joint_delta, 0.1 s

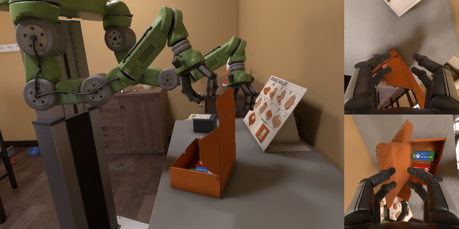R joints -26 -10 88 57 109 145 -37, 535 -35 1101, 43 -2 -90, -90 4 -43, 25, tips 19 -20 147, 18 20 147, -18 21 147, -18 -21 147. L joints 8 18 50 51 80 -144 -156, 623 184 1002, 16 -34 -93, 80 -50 32, 46, tips 19 31 147, 18 -31 147, -18 -31 147, -18 31 147. Torso joints 722. Base. Camera 722 -707 1255, -40 87 -29, 92 39 -7

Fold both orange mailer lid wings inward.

R518608509380462577432499t500500500i500500500m500499500r500501500 L500503485514505495505501t500500500i500500500m500500500r500500500 T502 B500500500
